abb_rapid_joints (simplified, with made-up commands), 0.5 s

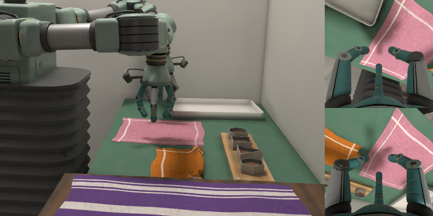R joints 96 16 -95 106 -118 103 148, 431 -8 83, 0 0 -100, 0 100 0, 52, tips 0 -34 146, 29 17 147, -29 17 146. L joints 104 46 -106 118 -114 96 12, 436 210 84, 0 0 -100, 87 -50 0, 52, tips 0 34 147, 29 -17 147, -29 -17 146. Torso joints 285. Base. Camera 503 -1335 433, -4 97 -24, 100 5 3
T_ROB_R: MoveAbsJ [95.5,15.6,-94.7,106.4,-118.3,103.3,148.3], v10, fine, tool0;
T_ROB_R: g_MoveTo 51.9;
T_ROB_R: Set_thumb [0.0,-34.3,146.3];
T_ROB_R: Set_index [29.4,16.7,146.6];
T_ROB_R: Set_middle [-29.1,17.2,146.4];
T_ROB_L: MoveAbsJ [103.6,45.6,-105.9,118.0,-114.0,96.1,11.5], v10, fine, tool0;
T_ROB_L: g_MoveTo 51.7;
T_ROB_L: Set_thumb [0.0,33.8,146.6];
T_ROB_L: Set_index [29.4,-17.1,146.6];
T_ROB_L: Set_middle [-29.3,-16.8,146.5];
Set_torso [285.1];
Set_base [0.0,0.0,0.0];

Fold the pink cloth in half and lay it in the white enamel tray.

T_ROB_R: MoveAbsJ [88.5,15.1,-98.4,105.8,-124.2,98.6,151.0], v150, fine, tool0;
T_ROB_R: g_MoveTo 52.4;
T_ROB_R: Set_thumb [0.0,-33.8,146.5];
T_ROB_R: Set_index [29.7,17.4,146.2];
T_ROB_R: Set_middle [-29.1,17.4,146.3];
T_ROB_L: MoveAbsJ [95.2,44.7,-108.0,117.1,-120.2,89.9,15.2], v150, fine, tool0;
T_ROB_L: g_MoveTo 51.9;
T_ROB_L: Set_thumb [0.0,34.4,146.8];
T_ROB_L: Set_index [29.2,-17.1,146.8];
T_ROB_L: Set_middle [-29.3,-17.1,146.5];
Set_base [0.0,0.1,0.0];
